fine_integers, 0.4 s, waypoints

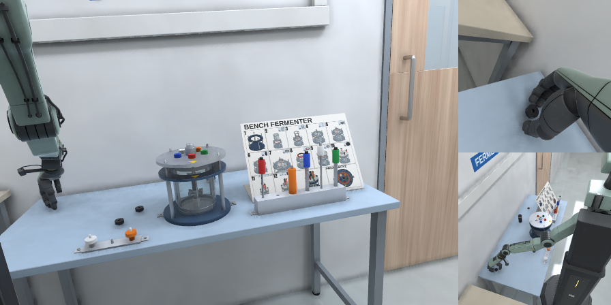R -186 673 19, 0 0 -100, -50 86 0, 41, tips 19 26 149, 30 86 150, 8 86 150, -13 48 79. Base. Camera 321 -535 439, 17 95 -24, 98 -20 -8
-18604,67272,1917,8188,-30329,3,4065,1916,2587,14904,3033,8569,15026,829,8556,14997,-1326,4805,7932,0,0,0

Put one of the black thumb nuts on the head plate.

-18579,67245,1810,8192,-30340,-30,3494,1920,3004,14902,3033,8069,15026,829,8157,14997,-1328,4803,7941,-12,-1,-3
